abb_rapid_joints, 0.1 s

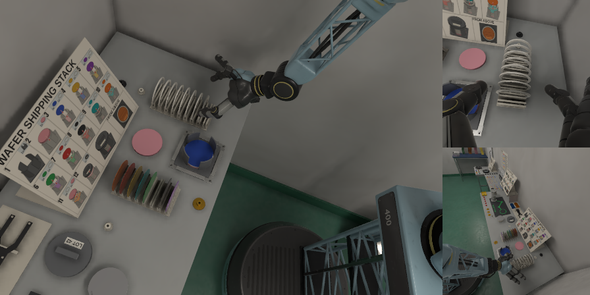R joints 64 55 14 120 -35 -32 75, 571 -461 148, 67 -18 -72, -18 -98 8, 112, tips 0 -68 175, 30 125 157, 0 67 178, -30 124 157. Torso joints 746. Camera 640 159 1008, -13 -45 -88, -98 -9 19
MoveAbsJ [63.9,54.6,13.8,120.0,-34.8,-32.5,74.9], vmax, fine, tool0;
g_MoveTo 111.5;
Set_thumb [0.0,-68.3,175.4];
Set_index [30.3,124.8,156.8];
Set_middle [0.0,66.5,178.0];
Set_ring [-30.3,124.4,157.0];
Set_torso [746.1];

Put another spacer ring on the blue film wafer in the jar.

MoveAbsJ [65.2,59.1,14.8,117.6,-33.8,-33.2,77.2], vmax, fine, tool0;
g_MoveTo 112.2;
Set_thumb [0.0,-68.1,175.3];
Set_index [30.3,124.7,156.9];
Set_middle [0.0,66.8,178.0];
Set_ring [-30.3,124.6,156.8];
